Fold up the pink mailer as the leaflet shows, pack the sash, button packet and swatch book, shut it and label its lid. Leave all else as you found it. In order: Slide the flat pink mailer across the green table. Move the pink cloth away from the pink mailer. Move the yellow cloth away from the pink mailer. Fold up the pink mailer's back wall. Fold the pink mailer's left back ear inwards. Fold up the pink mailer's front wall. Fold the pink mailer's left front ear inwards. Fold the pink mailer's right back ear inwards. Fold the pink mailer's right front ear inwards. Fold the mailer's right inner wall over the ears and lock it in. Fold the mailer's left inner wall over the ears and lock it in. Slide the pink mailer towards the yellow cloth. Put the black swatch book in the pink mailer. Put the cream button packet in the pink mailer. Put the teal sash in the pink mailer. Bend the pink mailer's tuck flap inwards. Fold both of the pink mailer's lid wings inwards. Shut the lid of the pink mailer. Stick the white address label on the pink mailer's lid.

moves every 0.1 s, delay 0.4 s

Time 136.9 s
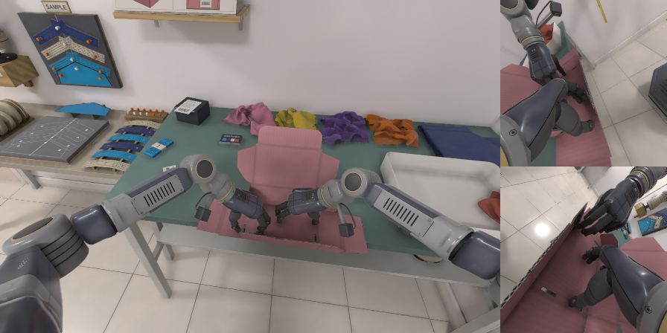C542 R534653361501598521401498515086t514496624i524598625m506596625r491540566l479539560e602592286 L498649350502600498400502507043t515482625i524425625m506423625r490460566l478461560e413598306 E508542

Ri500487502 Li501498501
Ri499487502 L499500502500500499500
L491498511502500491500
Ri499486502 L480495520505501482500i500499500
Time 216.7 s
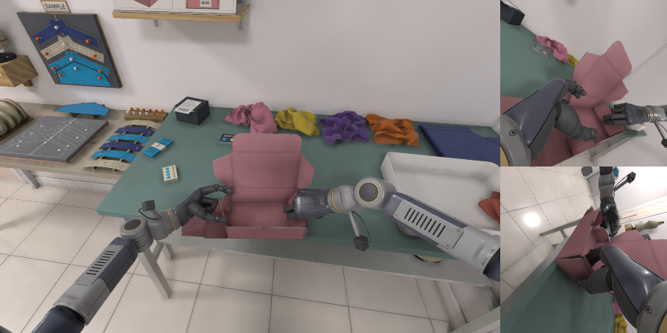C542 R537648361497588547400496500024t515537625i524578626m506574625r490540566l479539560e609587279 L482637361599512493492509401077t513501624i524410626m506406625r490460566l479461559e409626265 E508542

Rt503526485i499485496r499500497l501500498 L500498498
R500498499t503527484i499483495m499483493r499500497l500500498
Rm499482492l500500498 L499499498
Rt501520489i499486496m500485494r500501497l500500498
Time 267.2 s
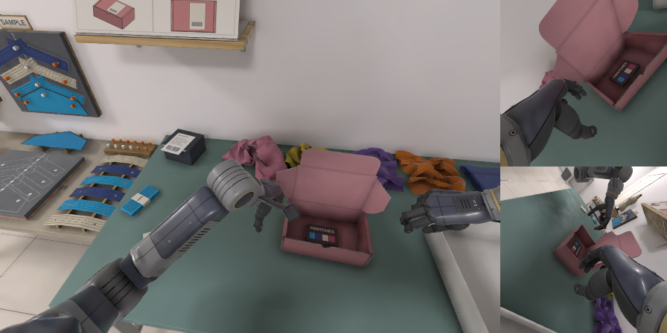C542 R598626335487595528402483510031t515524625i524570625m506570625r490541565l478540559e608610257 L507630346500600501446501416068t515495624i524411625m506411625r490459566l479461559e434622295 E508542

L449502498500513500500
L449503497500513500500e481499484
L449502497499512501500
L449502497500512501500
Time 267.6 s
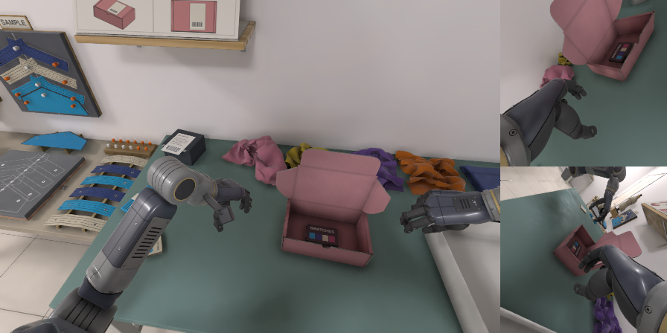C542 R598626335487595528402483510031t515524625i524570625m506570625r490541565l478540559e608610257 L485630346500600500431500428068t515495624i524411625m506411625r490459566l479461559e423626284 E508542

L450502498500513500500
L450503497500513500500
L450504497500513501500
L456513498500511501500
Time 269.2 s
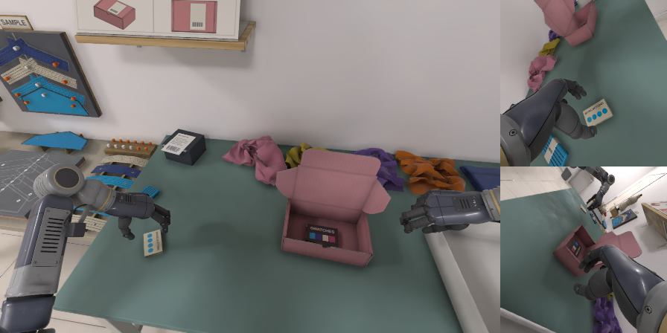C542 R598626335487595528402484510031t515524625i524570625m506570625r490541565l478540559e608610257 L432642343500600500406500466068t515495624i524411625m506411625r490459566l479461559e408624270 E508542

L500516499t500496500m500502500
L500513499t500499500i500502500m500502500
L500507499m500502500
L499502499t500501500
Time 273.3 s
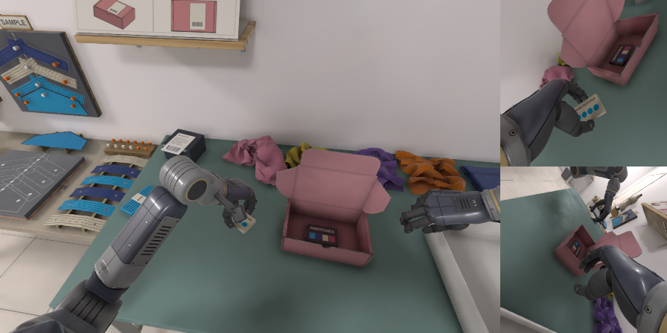C542 R598626335487595528402484510031t515524625i524570625m506570625r490541565l478540559e608610257 L495630347499600500436500423041t515482624i524426625m507426626r490458556l478458551e426624288 E508542

L548501501501488499500
L548500502500488499500
L549500502500488500500
L547504501501488500500
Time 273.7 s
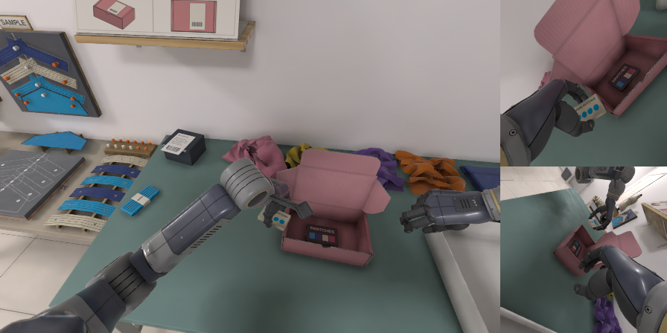C542 R598626335487595528402484510031t515524625i524570625m506570625r490541565l478540559e608610257 L517630347499600500452500412041t515482624i524426625m507426626r490458556l478458551e440620299 E508542

L542511501501489499500
L530512500500492499500
L513506500
hold
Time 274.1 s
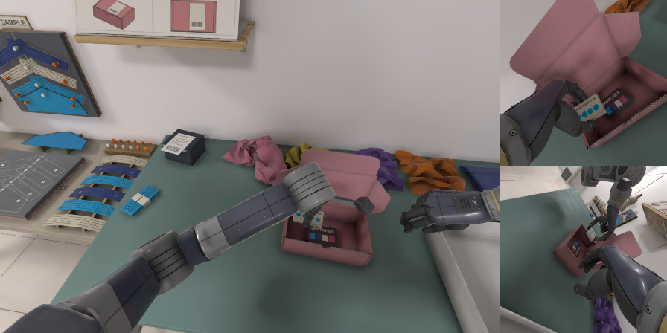C542 R598626335487595528402484510031t515524625i524570625m506570625r490541565l478540559e608610257 L539630349499600500469500405041t515482624i524426625m507426626r490458556l478458551e458612306 E508542

hold
hold
hold
L499507499
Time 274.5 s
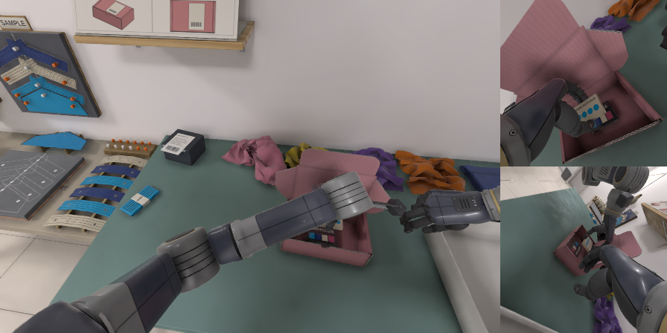C542 R598626335487595528402483510031t515524625i524570625m506570625r490541565l478540559e607610257 L550635349499600500479500402041t515482624i524426625m507426626r490458556l478458551e471608306 E508542

L498515500500501499500e495504499
L497519500
L498518500
L499518499
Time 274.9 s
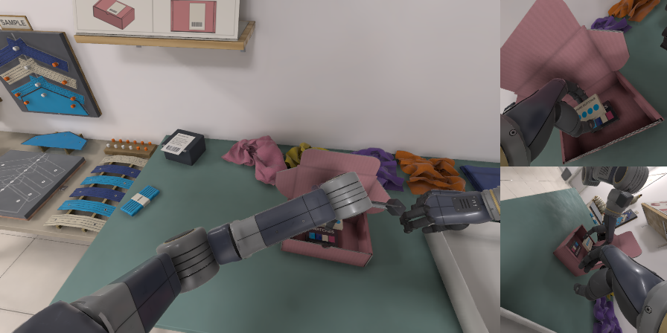C542 R598626335487595528402483510031t515524625i524570625m506570625r490541565l478540559e608610257 L550635349500600500478500402041t515482624i524426625m507426626r490458556l478458551e471608306 E508542

L499518498
L499515499
L499511499t501489498i499505499m499505498r500499500
L499505499t500496500i500502500m500502500
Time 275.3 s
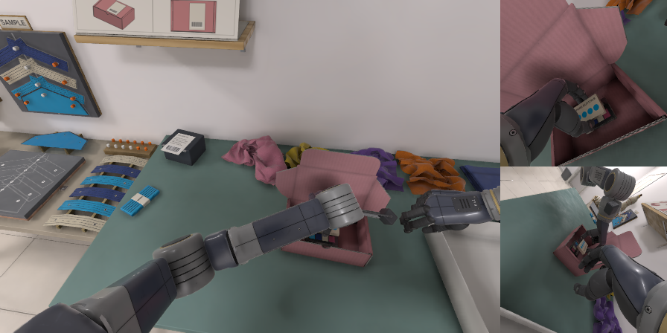C542 R598626335487595528402483510031t515524625i524570625m506570625r490541565l478540559e608610257 L550643350500600500478500403041t515482624i524426625m507426626r490458556l478458551e469610305 E508542

Lt500501500i500499500m500499500r500501500
Lt500502500i500498500m500498500r500501500
Lt500503500i500496500m500497500
Lt500504500i500496500m500496500
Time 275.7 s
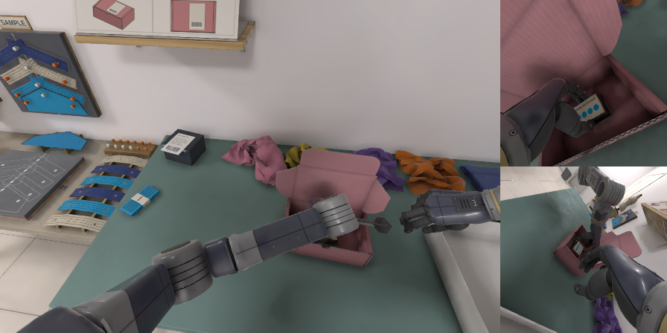C542 R598626335487595528402483510031t515524625i524570625m506570625r490541565l478540559e608610257 L549649349500600500478500403041t515482624i524426625m506426625r490458556l478458551e468613303 E508542

Lt500505500i500495500m500494500r500500503l500501501
Lt500503500i500496500r500501504l501502505
Lt500501500r500501507l500501504
Ll500501503
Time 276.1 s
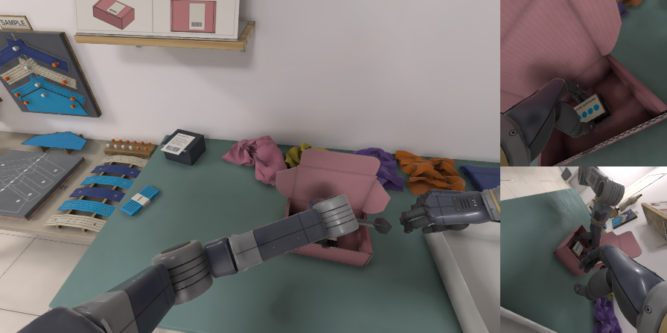C542 R598626335487595528402483510031t515524625i524570625m506570625r490541565l478540559e608610257 L550649349500600500478500403047t515485624i524423626m506423626r490458556l478458551e468613303 E508542

Lr500500504l500500502
Lm500500499
Lr500500502l501500502
hold
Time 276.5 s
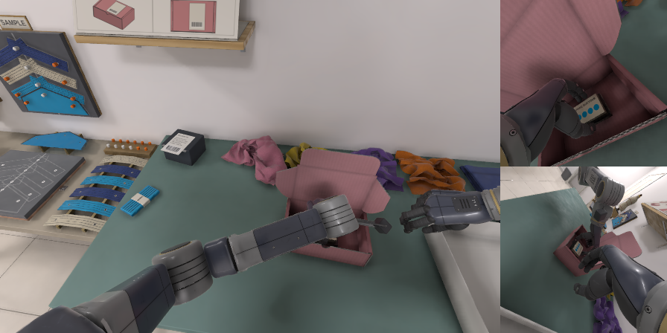C542 R598626335487595528402483510031t515524625i524570625m506570625r490541565l478540559e608610257 L550649349500600500478500403055t515489624i524418626m506418626r490459562l478460555e468613303 E508542

Lm500499500r500500502l500500502
L499497499
L499480499
L498462500t500504500i500496500m500496500
L492455500500499500500t500509500i500491500m500491500l501501501
L484458500500496500500i500491500e498486512
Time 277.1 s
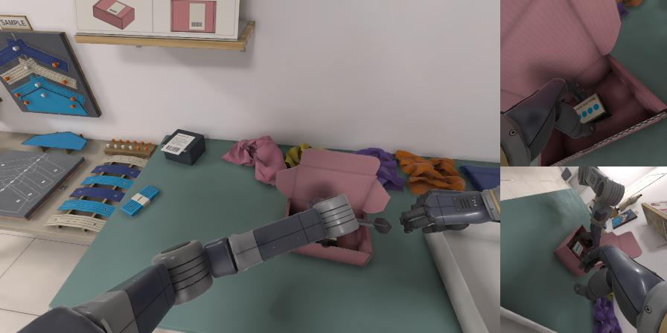C542 R598626335487595528402483510031t515524625i524570625m506570625r490541565l478540559e608610257 L550649350500600500478500403055t515489624i524418626m506418625r490459565l479460558e468613303 E508542

L469472502500492500500
L455488505500489501500
L449497505500487500500
L448500505500487500500
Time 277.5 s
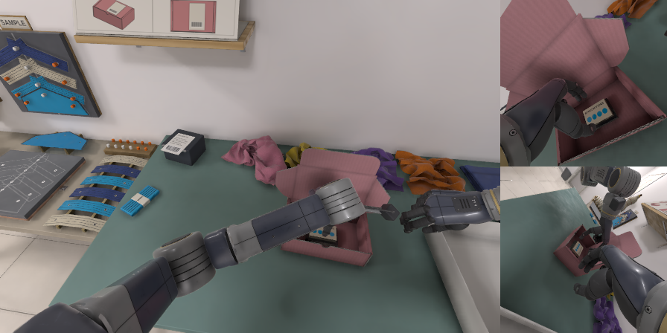C542 R598626335487595528402483510031t515524625i524570625m506570625r490541565l478540559e607610257 L548636350501600500478500402062t515492625i524414626m506414625r490459566l478460559e469609306 E508542

L448501505500487500500e472511494
L448501505499487501500
L448501506499487501500
L449501507500487500500
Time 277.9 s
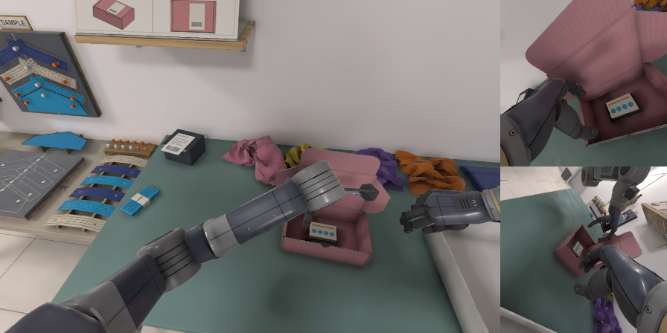C542 R598626335487595528402483510031t515524625i524570625m506570625r490541565l478540559e608610257 L531628351501600501494501400073t515497624i524409626m506409625r490459566l479461560e460611307 E508542

L449501508500487500500
L450501510500487500500e478506492
L450501512500487501500e479503494
L450501513500487501500e481503493
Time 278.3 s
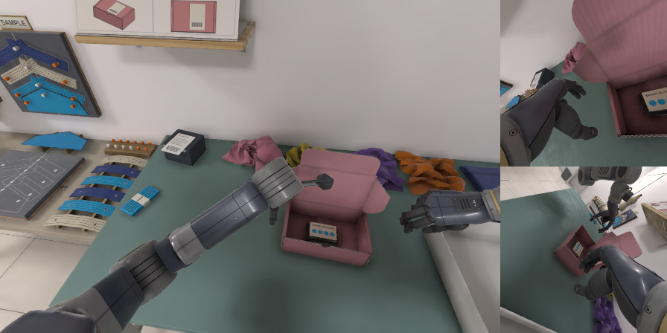C542 R598626335487595528402483510031t515524625i524570625m506570625r490541565l478540559e608610257 L509629354500600500513500401073t515497624i524409626m506409625r490459566l479461560e448617303 E508542

L450501514500487500500e483502493
L451501514500487500500e484501493
L451502514500487500500e485500494
L451502513500487500500
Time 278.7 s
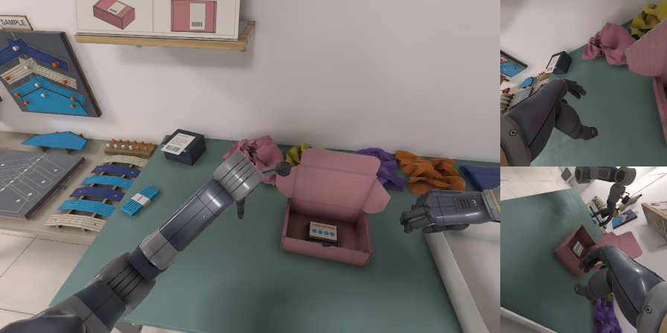C542 R598626335487595528402483510031t515524625i524570625m506570625r490541565l478540559e608610257 L487629359500600500533500406073t515497624i524409626m506409625r490459566l479461560e438620298 E508542

L451501513500487500500
L451501514500487501500
L450501514500487501500
L451501514501487500500e486494501
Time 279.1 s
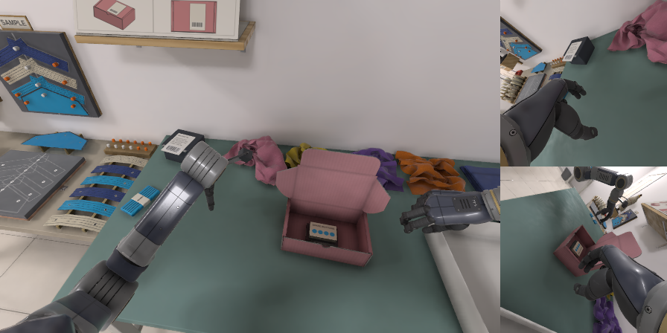C542 R598626335487595528402483510031t515524625i524570625m506570625r490541565l478540559e608610257 L465630365501600500551500414073t515497624i524409626m506409625r490459566l479461560e431621295 E508542

L451501514501487500500
L451501514500487500500
L451502514500487500500
L454507513501488501500
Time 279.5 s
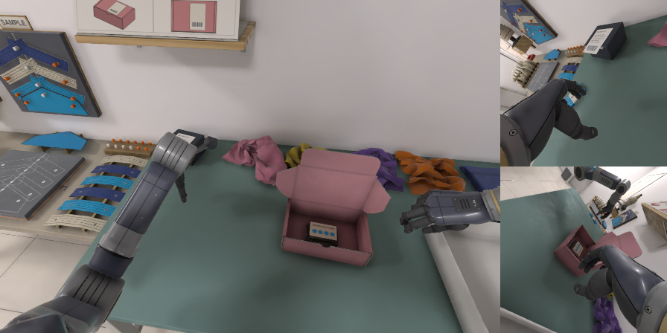C542 R598626335487595528402483510031t515524625i524570625m506570625r490541565l478540559e608610257 L443631372500600500567500426073t515497624i524409626m506409625r490459566l479461560e426620294 E508542

L464521509501491501500
L477531505500494500500
L490523502e499503496
hold
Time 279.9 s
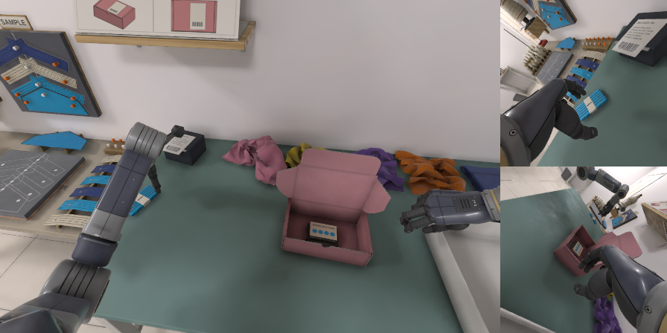C542 R598626335487595528402483510031t515524625i524570625m506570625r490541565l478540559e608610257 L421632378501600500581499441073t515497624i524409626m506409625r490459566l479461560e421616295 E508542

hold
hold
hold
L500500499
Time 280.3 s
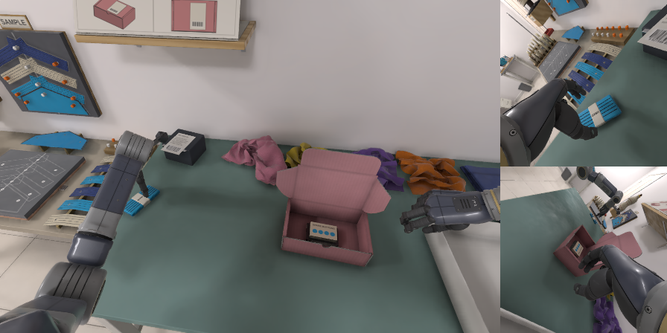C542 R598626335487595528402484510031t515524625i524570625m506570625r490541565l478540559e608610257 L410642381501600500586499449074t515497624i524409626m506409625r490459566l479461560e420617294 E508542

hold
L500500499
hold
hold
L501508499500498500500t500497500i500503500m500503501
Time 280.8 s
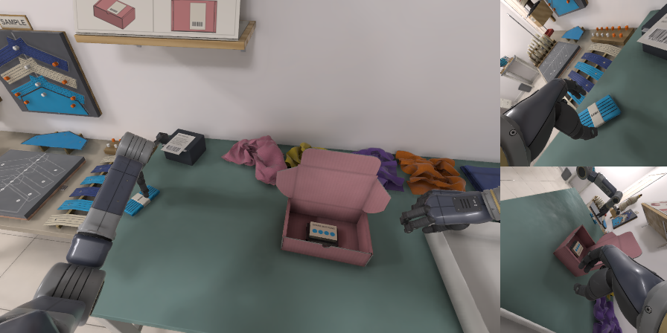C542 R598626335487595528402484510031t515524625i524570625m506570625r490541565l478540559e608610257 L410642381500600500586500449074t515497624i524409626m506409625r490459566l479461560e420617294 E508542

L501516498500496500500t500490500i500504500m500505500r500500499l500500499
L501518498t500498500i500502500m500502500
L500518499501499500500t500491500i500504500m500505499
L500516499t501480498i499511500m500511499r500500497l500499498
L500512499t500498500i500501500m500502500r499500500l500500501
L500506499t500506500i500499500l500500501
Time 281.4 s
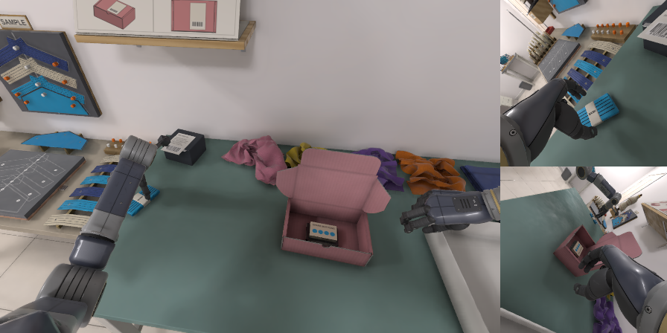C542 R598626335487595528402484510031t515524625i524570625m506570625r490541565l478540559e608610257 L411646381500600500588500452068t515495624i524411626m506411625r490459566l479461560e421618294 E508542

Lt499513501r500500502
Lt500507500
Lt500496500i500503500m500504501
Lt500496500i500504500
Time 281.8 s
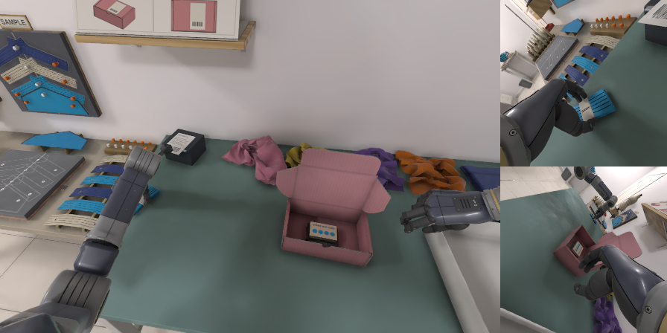C542 R598626335487595528402484510031t515524625i524570625m506570625r490541565l478540559e608610257 L411653381500600501588500453046t516480624i523419626m506420624r490459564l479461558e422620292 E508542

Lt500495500i500504500m500505500
Lt500496500i500505500m500506500
Li500505500m500506500
Lt500496500i500505500m500505500
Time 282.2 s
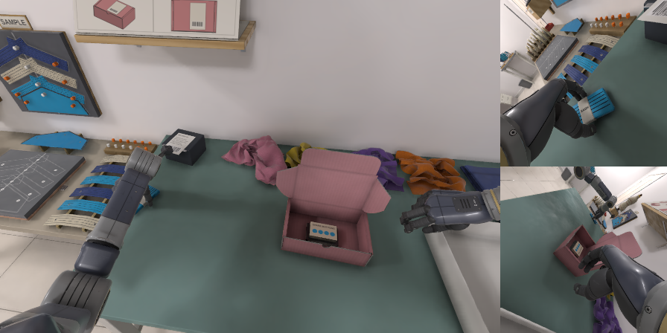C542 R598626335487595528402483510031t515524625i524570625m506570625r490541565l478540559e608610257 L411653381500600501588500453061t515491625i524415626m506415625r490460566l479461560e422620292 E508542

Lt500496500i500505500m500506500
Lt500496500i500506500m500506500
Lt500496500i500506500m500506500
Lt500495500i500506500m500506500
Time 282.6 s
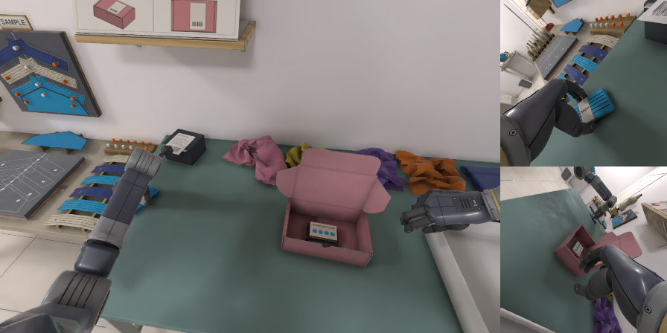C542 R598626335487595528402483510031t515524625i524570625m506570625r490541565l478540559e608610257 L411653381500600501588500453049t515486625i524421626m506423626r490460566l479461560e422620292 E508542

L500500499t500495500i500506500m500506500
Lt500494500i500506500m500506500
Lt500494500i500507500m500506500
Lt500494499i500507499m500507499
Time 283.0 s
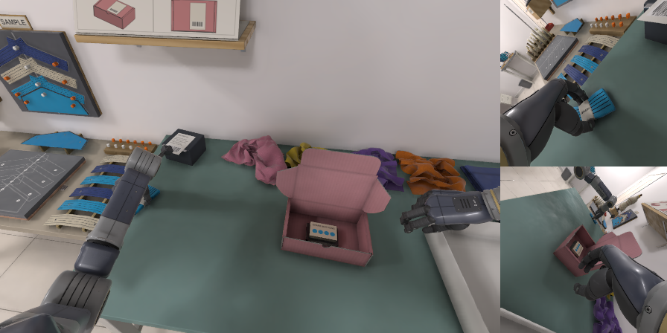C542 R598626335487595528402483510031t515524625i524570625m506570625r490541565l478540559e608610257 L411653381500600501588500453039t515482625i524427626m506429626r490460566l479461560e422620292 E508542

Lt500493499i500507499m500507499
Lt500493499i500507499m500507499
Li500505500m500506500
Lt500494500i500505500m500506500
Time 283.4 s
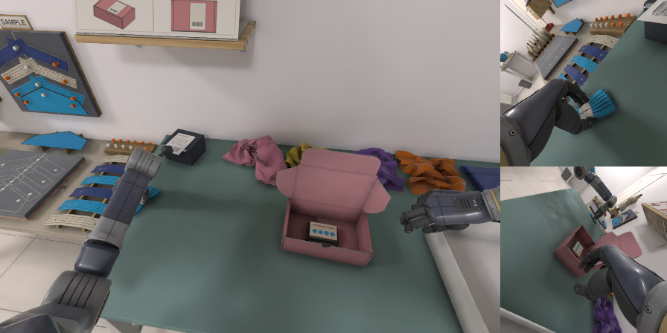C542 R598626335487595528402483510031t515524625i524570625m506570625r490541565l478540559e608610257 L411653381500600501588500453027t515477625i524434626m506435626r490460566l479461560e422620292 E508542

Lt500499500i500506500m500507499
Li499507500m500508499
Lt500498499i499507499m500508498
Li499508499m499508499
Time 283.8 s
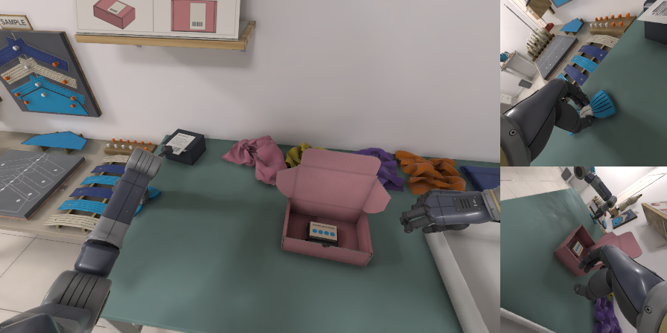C542 R598626335487595528402483510031t515524625i524570625m506570625r490541565l478540559e608610257 L411653381500600501588500453018t515474625i524440626m507441626r490460566l479461560e422620292 E508542

Li500508498m499508498
Lm499503499
Lt502477494i497509496m499510494r500500499l500500499
Lt504460486i494515493m498517490r500500497l501500497
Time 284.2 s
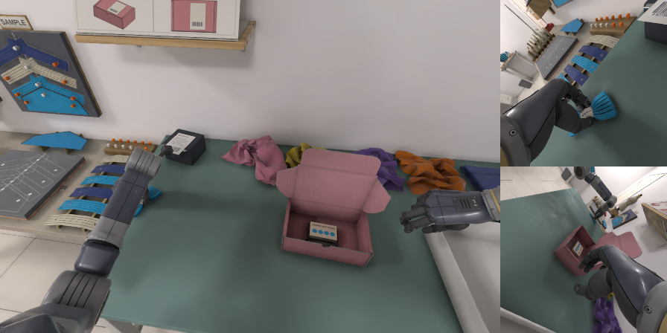C542 R598626335487595528402483510031t515524625i524570625m506570625r490541565l478540559e608610257 L411653381500600501588500453016t515477625i524445626m507446627r490460566l479461560e422620292 E508542

Lt506450477i493520489m497522485
Lt506456478r500500497
Li492516492r500500497l501500497
Lt507459478i493518490m497520487
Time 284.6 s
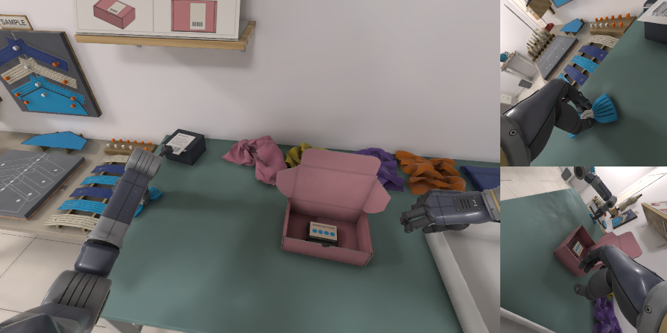C542 R598626335487595528402483510031t515524625i524570625m506570625r490541565l478540559e608610257 L411653381500600501588500453013t514477625i525450625m506449626r490460566l479461559e422620292 E508542

Li493520489m497521487r500500497
L499502499t507458478r500500497l500500498
L499500499l500500498
L499496499m497521486r499499497
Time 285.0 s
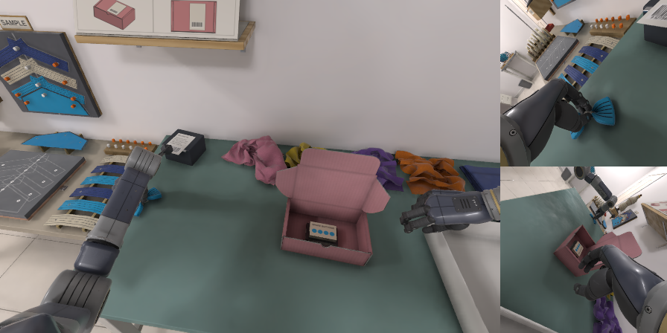C542 R598626335487595528402483510031t515524625i524570625m506570625r490541565l478540559e608610257 L411652382500600501588500453000t514467623i523453624m506452624r490460562l479461556e422620292 E508542

L499488499t507457477l500499499
L499471499l500499499
L501454498r500499499e493485513
L511450495500503500500i492520489l500499499e494484513
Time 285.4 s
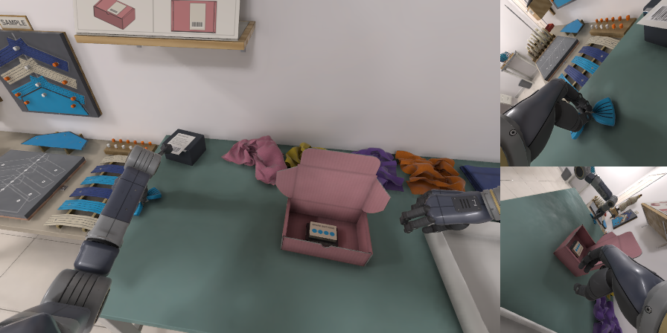C542 R598626335487595528402483510031t515524625i524570625m506570625r490541565l478540559e608610257 L411652382500600501588500453000t514466623i523454624m506452625r491460559l479461553e422619292 E508542

L522456492500506500500r500499499e499489511
L535471489500510500500r500499499l500499499e504497506
L545485486499512500500l500499499
L548493484499513500500r500499499
